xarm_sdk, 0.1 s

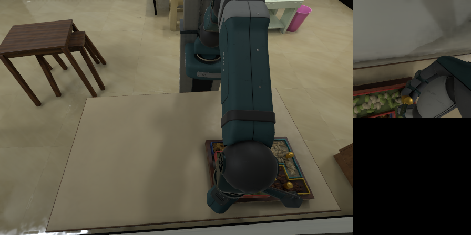R 651 -11 872, -42 44 -80, 54 -58 -61, 13, tips 15 29 124, 24 56 125, 7 56 126. Base. Camera 744 -146 1346, -56 -1 -83, 0 100 -1
arm.set_servo_cartesian([651.0, -10.5, 872.0, -142.7, 0.3, 43.3])
arm.set_gripper_position(111)
arm.move_thumb(15.4, 28.5, 124.3)
arm.move_index(23.8, 56.4, 125.3)
arm.move_middle(6.8, 55.6, 125.9)
base.move(0.0, 0.0, 0.0)

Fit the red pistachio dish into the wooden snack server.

arm.set_servo_cartesian([650.4, -11.4, 871.0, -142.2, 0.4, 44.3])
arm.set_gripper_position(3)
arm.move_thumb(16.1, 39.8, 121.5)
arm.move_index(22.5, 50.5, 123.9)
arm.move_middle(5.8, 48.6, 121.9)
